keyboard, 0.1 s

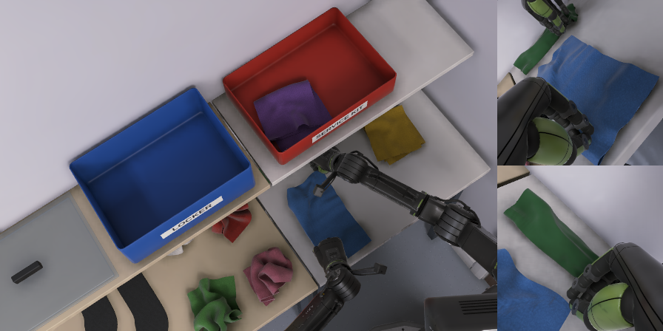R 20 1893 741, -3 100 4, -64 -5 76, 0, tips 14 44 123, 22 54 126, 3 52 125, -12 51 122, -28 53 109. L 55 1896 479, -1 100 6, 23 6 -97, 0, tips 14 -43 123, 22 -52 126, 4 -50 125, -12 -51 121, -28 -53 109. Base. Camera 1932, -9 92 37, 100 10 0

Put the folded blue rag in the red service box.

R> d6 r4 s4 k1 j1 z38 thumb 0 -14 1 index 0 10 0 middle 0 12 0 ring 0 13 0 little 0 10 0 L> a5 r4 w2 l1 z40 thumb 0 14 0 index 1 -13 0 middle 0 -13 0 ring 0 -11 -1 little 0 -11 0
